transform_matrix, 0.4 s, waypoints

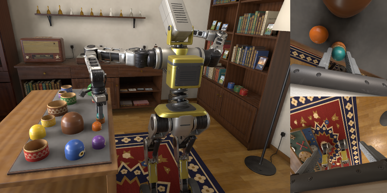R 383 -127 252, 0 0 -100, 0 -100 0, 110. L -122 463 56, 0 0 -100, 97 26 0, 36. Camera -1054 415 519, 91 -19 -36, -19 -98 3
right matrix: 1.000 0.000 0.000 0.383 0.000 -1.000 0.000 -0.127 0.000 0.000 -1.000 0.252; gripper: 0.110
left matrix: -0.260 0.966 -0.003 -0.122 0.966 0.260 0.000 0.463 0.001 -0.003 -1.000 0.056; gripper: 0.036

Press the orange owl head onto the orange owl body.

left matrix: -0.260 0.966 -0.003 -0.122 0.966 0.260 0.000 0.463 0.001 -0.003 -1.000 0.064; gripper: 0.060
